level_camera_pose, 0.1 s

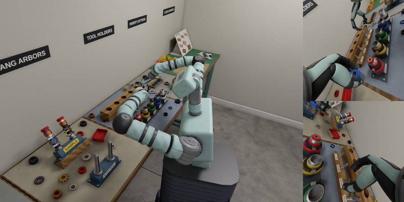R -10 800 1366, 0 100 0, -99 0 -17, 44, tips 12 11 105, 20 67 106, 6 67 105. L -62 789 1088, 0 100 0, 47 0 -89, 24, tips 13 -21 104, 20 -56 105, 5 -58 105. Base. Camera 1002, 3 55 84, 100 -6 0
R497700591500600500401500483044t500500500i500500500m500500500 L485697522500600500547500411024t500500500i500500500m500500500 B500500500

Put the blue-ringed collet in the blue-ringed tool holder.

Ri500501500 L484697522500600500547500411009t501484496i499506498m500509497 B498495502
